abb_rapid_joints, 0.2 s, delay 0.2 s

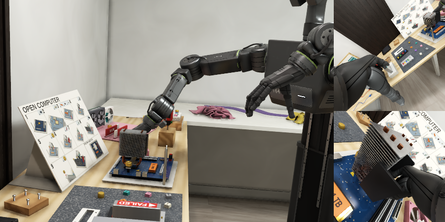R joints 70 59 -102 95 33 -50 85, 551 -333 63, 1 0 -100, 95 -33 1, 3, tips 5 28 105, 22 51 105, 6 37 58, -8 35 53, -18 33 48. L joints 132 74 -123 113 99 -56 7, 494 294 351, 0 0 -100, -87 50 0, 81, tips 13 10 103, 18 -89 104, 3 -90 105, -11 -90 102, -24 -88 86. Torso joints 748. Base. Camera 1113 924 513, -47 -86 -20, -88 47 6
T_ROB_R: MoveAbsJ [70.5,58.8,-102.3,95.1,32.8,-50.5,84.7], vmax, fine, tool0;
T_ROB_R: g_MoveTo 3.3;
T_ROB_R: Set_thumb [4.8,28.3,105.2];
T_ROB_R: Set_index [22.4,51.1,105.4];
T_ROB_R: Set_middle [5.7,37.4,57.9];
T_ROB_R: Set_ring [-8.3,34.9,52.6];
T_ROB_R: Set_little [-17.6,33.4,47.7];
T_ROB_L: MoveAbsJ [131.6,74.4,-122.8,112.6,98.5,-56.0,6.5], vmax, fine, tool0;
T_ROB_L: g_MoveTo 80.6;
T_ROB_L: Set_thumb [12.7,10.4,103.3];
T_ROB_L: Set_index [17.7,-89.1,104.2];
T_ROB_L: Set_middle [3.3,-89.6,105.2];
T_ROB_L: Set_ring [-10.5,-90.1,102.1];
T_ROB_L: Set_little [-23.7,-87.9,85.7];
Set_torso [747.7];
Set_base [0.0,0.0,0.0];

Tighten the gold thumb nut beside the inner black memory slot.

T_ROB_R: MoveAbsJ [70.4,58.8,-102.3,95.1,32.7,-50.5,84.8], vmax, fine, tool0;
T_ROB_R: g_MoveTo 11.4;
T_ROB_R: Set_thumb [5.7,22.1,104.8];
T_ROB_R: Set_index [20.1,57.9,104.7];
T_ROB_R: Set_middle [5.7,37.4,57.6];
T_ROB_R: Set_ring [-8.4,34.8,52.2];
T_ROB_R: Set_little [-17.6,33.5,47.3];
